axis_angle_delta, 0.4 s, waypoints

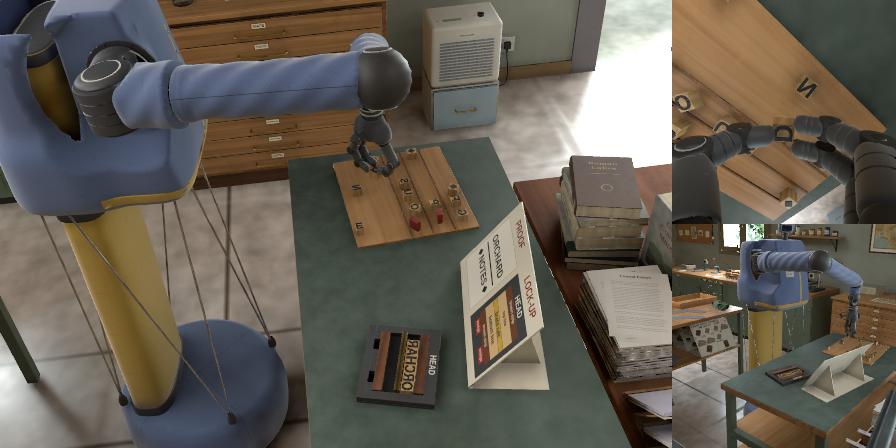R 614 65 74, 1 1 -100, -73 69 -1, 19, tips 0 -22 159, 15 19 160, -15 19 160. Camera 593 -1601 1289, -5 77 -64, 100 0 -7

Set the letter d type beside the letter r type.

position: 1.3 -10.6 0.2; rotation: 0.00 0.01 -1.00 27.7; gripper: 0.4; thumb: 0.0 0.2 -0.2; index: 0.0 -0.3 -0.1; middle: 0.0 -0.2 -0.1
